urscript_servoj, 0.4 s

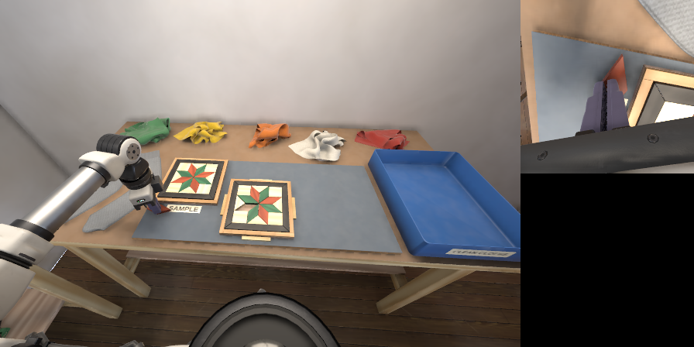R joints -97 93 87 106 87 92 56, 593 334 34, 0 0 -100, 91 40 0, 3. Torso joints 545. Base. Camera 251 4 539, 71 3 -71, 5 -100 0
servoj([-1.6876, 1.6148, 1.5215, 1.8565, 1.5128, 1.6072, 0.9841])
rq_move(248)
set_torso([0.545])
set_base([0.000, 0.000, 0.0000])

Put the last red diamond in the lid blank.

servoj([-1.6785, 1.6455, 1.4856, 1.8252, 1.4752, 1.6363, 1.0150])
rq_move(181)
set_base([0.000, 0.000, 0.0001])
